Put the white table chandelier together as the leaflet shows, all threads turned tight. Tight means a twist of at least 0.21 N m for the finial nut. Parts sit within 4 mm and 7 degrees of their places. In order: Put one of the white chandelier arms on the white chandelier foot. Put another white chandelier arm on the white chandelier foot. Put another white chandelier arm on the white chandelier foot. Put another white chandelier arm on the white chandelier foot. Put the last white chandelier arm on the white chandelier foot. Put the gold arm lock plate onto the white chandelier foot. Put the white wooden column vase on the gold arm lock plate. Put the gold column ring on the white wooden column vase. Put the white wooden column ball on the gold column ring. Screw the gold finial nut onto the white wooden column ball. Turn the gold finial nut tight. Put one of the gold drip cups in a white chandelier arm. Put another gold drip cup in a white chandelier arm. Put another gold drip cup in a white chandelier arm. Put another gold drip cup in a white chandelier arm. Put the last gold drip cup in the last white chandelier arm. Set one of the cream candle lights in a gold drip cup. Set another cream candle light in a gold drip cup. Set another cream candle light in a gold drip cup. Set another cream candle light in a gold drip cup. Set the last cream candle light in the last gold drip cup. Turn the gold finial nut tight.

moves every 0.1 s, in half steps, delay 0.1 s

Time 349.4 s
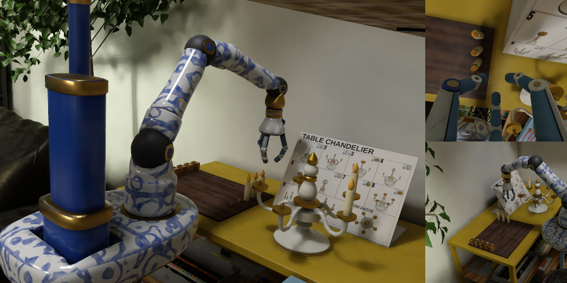C514 R554602597500600501552500415038t500473646i523513647m477513647e489510555

R443556528500478500500
R469556515501484502500
R489544506501490502500
R498526501
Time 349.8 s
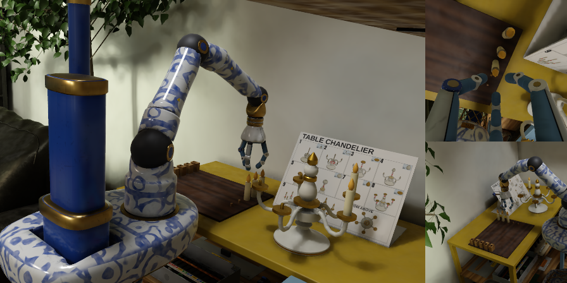C514 R543613602500600501564500423038t500473646i523513647m477513647e487512558

R500508500
R502500499500500500500
R502498499
R500500500
R500510500
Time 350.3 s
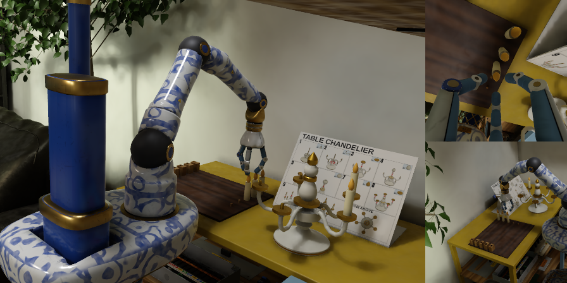C514 R543615602500600501565501424038t500473646i523513647m477513647e487512558

R502524499
R502540499
R499552498
R500556500
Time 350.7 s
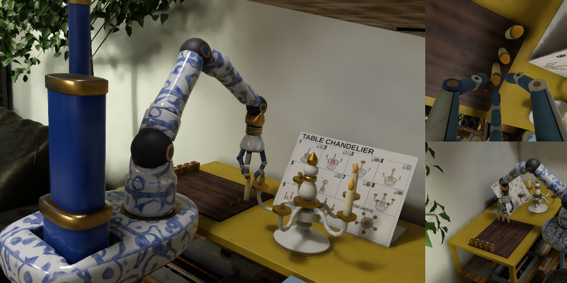C514 R544622602500600501565501424038t500473646i523513647m477513647e489515561

R500554500
R500544500
R500530500
R500516500
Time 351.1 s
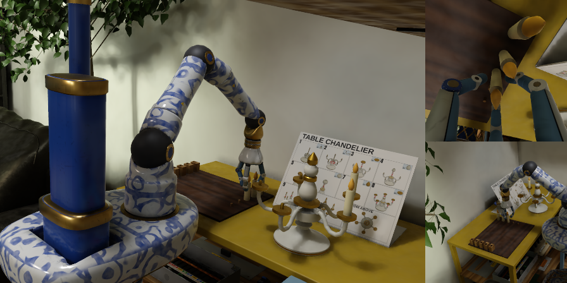C514 R544633602500600500565500424038t500473646i523513647m477513647e492520564

hold
hold
Rt500503500i497499500m503499500
Rt500505500i495498500m505497500
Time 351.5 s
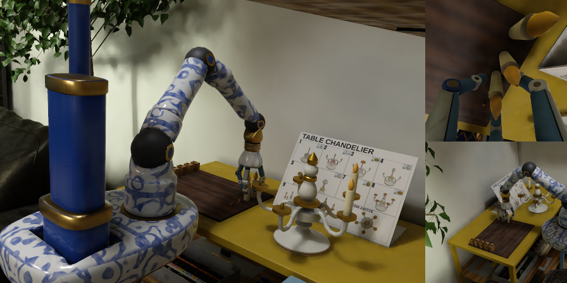C514 R544634602500600501565501424035t500475646i522513647m478513647e492520565

Ri495497500
Rt500505500i495497500m505497500
Rt500505500i495497500m505497500
Rt500505500i495497500m505497500
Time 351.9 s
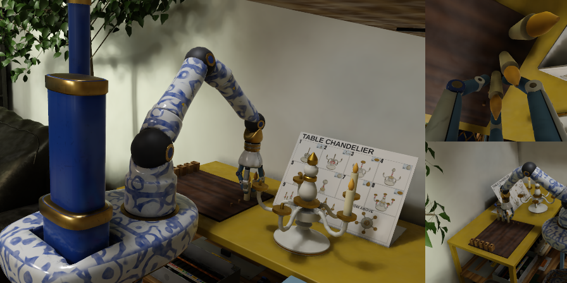C514 R544634602500600501565501424023t500481646i517510647m483510647e492520565

Rt500505500i495497500m505497500
Rt500501500i498499499m502499499
Rt500505498i493496496m508496496
Rt500510495i487492492m514492492
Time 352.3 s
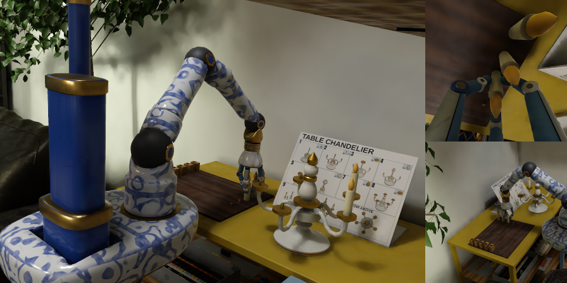C514 R544634602500600501565501424019t500483647i515509647m485508647e492520565

R500498500t500513493i483490490m517490490
R500482500
R502462499i484491491
R502436496499508498500e476474483
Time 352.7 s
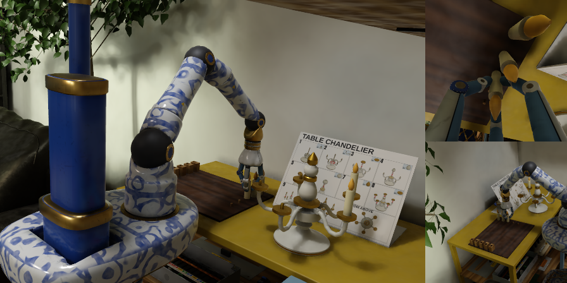C514 R544630602500600501565501424017t500484646i514508646m486508647e491518563

R505416491499518498500e471468477
R515406480500524500500e479466471
R529408469500530500500
R540420454498534501500
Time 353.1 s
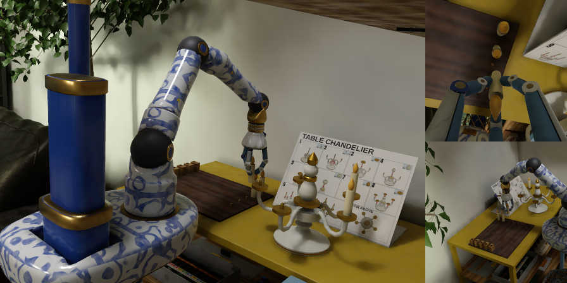C514 R547611598501600501551500414017t500484646i514508646m486508647e486511557

R550434441498536501500
R559448433500536500500
R563460428500536500500
R566464426498534501500
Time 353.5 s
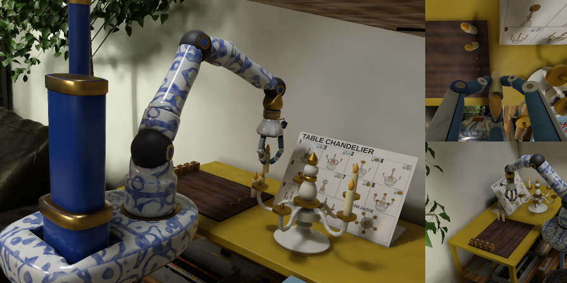C514 R559599584501600501526501403017t500484646i514508646m486508647e490508551

R564468424498534501500
R564470427500534500500
R559470431500534500500
R548476445499526498500
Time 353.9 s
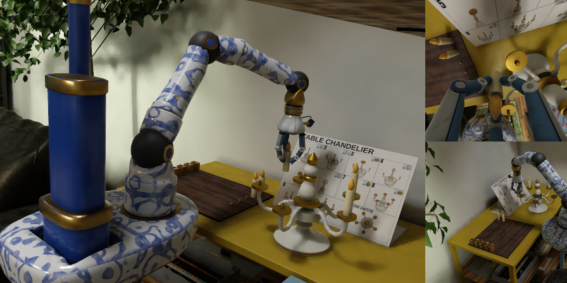C514 R574592568500600501500501400017t500484646i514508646m486508647e497508548

R532484463499516498500
R514492483500508500500
R503498495
hold
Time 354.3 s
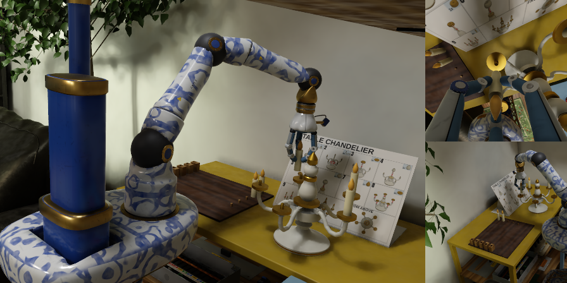C514 R578590563500600501492501400017t500484646i514508646m486508647e500509547

R500500500499500498500
hold
R501500502
R507502505
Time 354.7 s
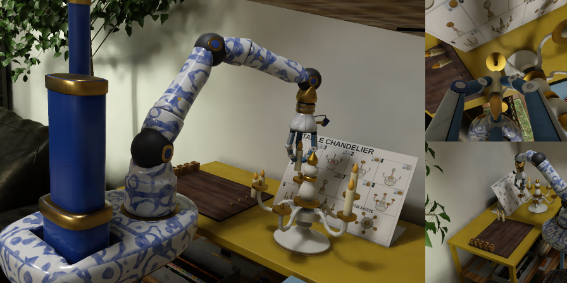C514 R578590564501600500492500400017t500484646i514508646m486508647e499509547

R514506507501500502500
R520510509
R522512511
R514514507
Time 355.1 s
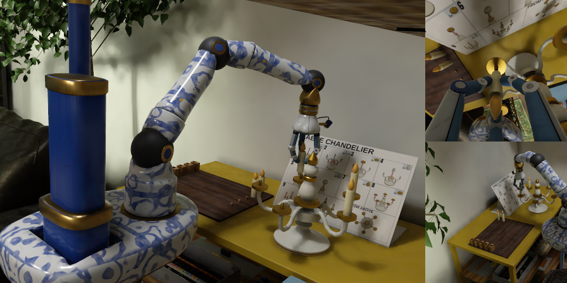C514 R582592565500600500492500400017t500484646i514508646m486508647e503513549

R505516503
R500514500
R500510500
hold
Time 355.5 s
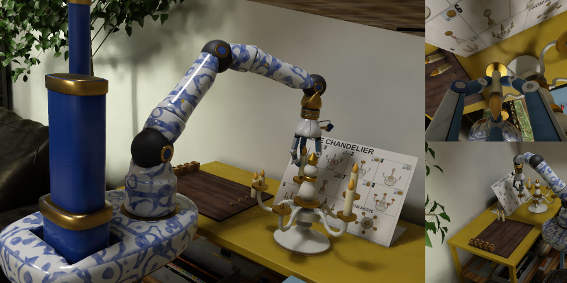C514 R582595566500600501492501400017t500484646i514508646m486508647e504514549

hold
hold
R500508500
R500518500t500509496i489493494m512492493
Rt500503499i496497498m504497498
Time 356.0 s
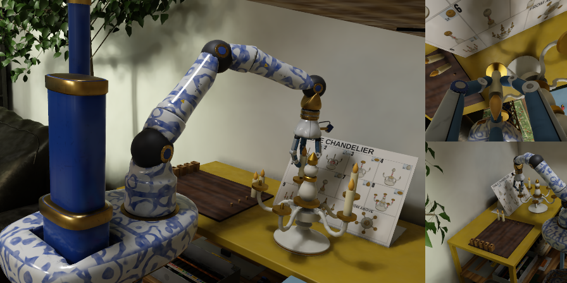C514 R582597566500600501492501400017t500484646i514508646m486508647e505514550

Rt500499500i501500500m499500500
Rt500499500i501501500m499501500
R500500500t500499500i501501500m499501500
Rt500498500i502501500m498501500
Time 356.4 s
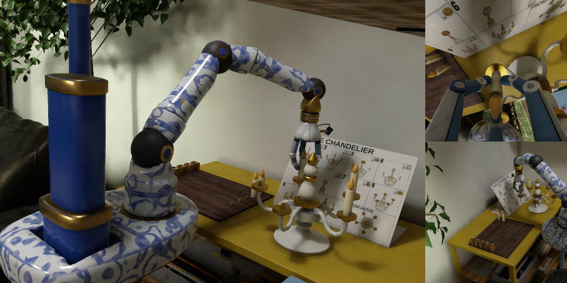C514 R582597566500600501492501400021t500482647i516509647m484509647e505514550

Rt500494500i505503500m494503500
Ri505503500
hold
hold
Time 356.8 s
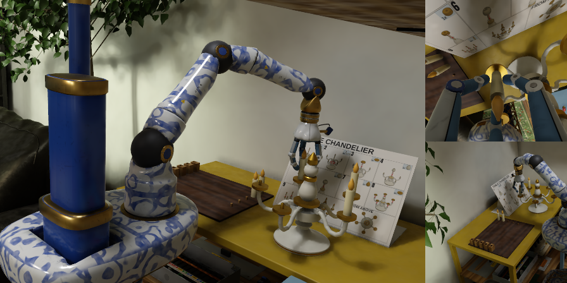C514 R582597566500600501492501400031t500476647i520512647m479512647e505514550

R500496500t500499500
R500480500
R500460500
R499434498
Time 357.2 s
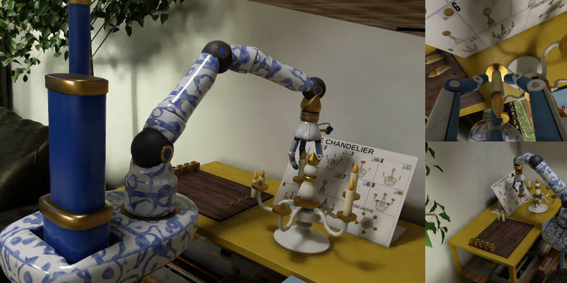C514 R583594566500600501492501400034t500475647i521512647m478512647e504513549

R500414500
R498412504500498500500
R493428511500494500500t500498500i502501500m498501500
R482464528500486500500
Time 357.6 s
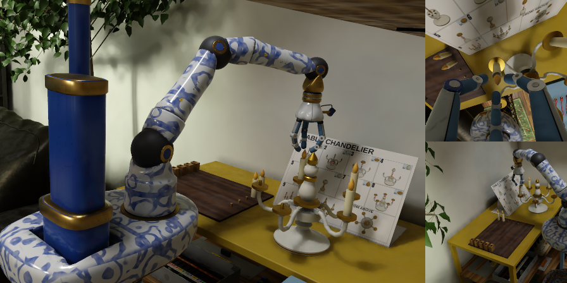C514 R582577567500600501493501400034t500475647i521513647m478512647e502510546

R469502544498478501500
R458532563498472501500
R451548573501468502500
R447556577500466500500
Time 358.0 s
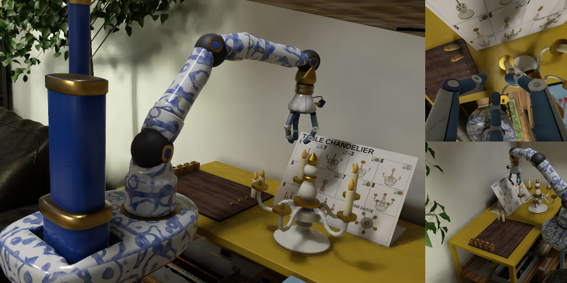C514 R575579577500600500511500401038t500473647i523514647m477513647e498510549

R447558577500464500500
R447556577500464500500
R448556576502466499500
R450558577502466499500
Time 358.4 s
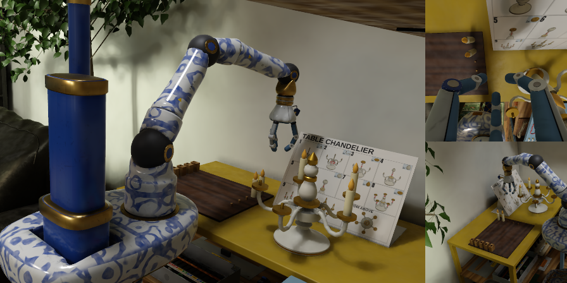C514 R563591594500600500537500407038t500473647i523514647m477513647e493512555

R450560575501466502500
R458572563501468502500
R468580547502472499500e495530535
R482568525502480499500e497524528
